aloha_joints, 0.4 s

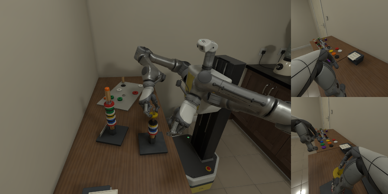R joints 108 31 -79 110 80 -42 85, 495 251 231, -32 38 -87, 77 63 0, 22, tips 15 24 123, 17 77 124, 7 49 67, -11 47 60. L joints 107 110 -78 130 -103 87 -64, 477 400 262, 45 -21 -87, -43 -90 0, 33, tips 14 -17 124, 16 -84 125, 7 -47 80, -11 -44 71. Torso joints 562. Base. Camera 691 834 710, -21 -83 -52, -97 23 2
[1.869, 1.918, -1.364, 2.267, -1.791, 1.522, -1.117, 0.32, 0.014, -0.017, 0.124, 0.016, -0.084, 0.125, 0.007, -0.047, 0.080, -0.011, -0.044, 0.071, 1.882, 0.535, -1.376, 1.914, 1.392, -0.731, 1.490, 0.21, 0.015, 0.024, 0.123, 0.017, 0.077, 0.124, 0.007, 0.049, 0.067, -0.011, 0.047, 0.060, 0.562, 0.000, 0.000, 0.000]

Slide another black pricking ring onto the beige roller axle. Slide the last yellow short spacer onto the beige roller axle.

[1.869, 1.919, -1.365, 2.269, -1.792, 1.521, -1.115, 0.32, 0.014, -0.016, 0.124, 0.016, -0.084, 0.125, 0.007, -0.048, 0.079, -0.011, -0.043, 0.070, 1.818, 0.515, -1.430, 1.941, 1.255, -0.699, 1.560, 0.07, 0.014, 0.031, 0.122, 0.018, 0.070, 0.122, 0.007, 0.049, 0.067, -0.011, 0.047, 0.060, 0.563, 0.000, 0.000, 0.000]
